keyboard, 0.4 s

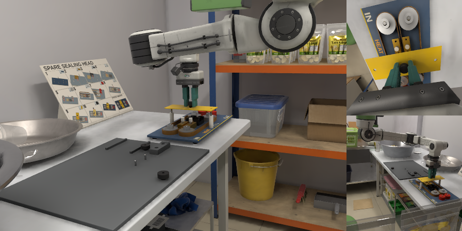R 57 242 1230, 0 100 0, -89 0 45, 23. Base. Camera 348, -1 23 97, 100 4 0

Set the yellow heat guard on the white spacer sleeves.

> a1 f3 s1 x10
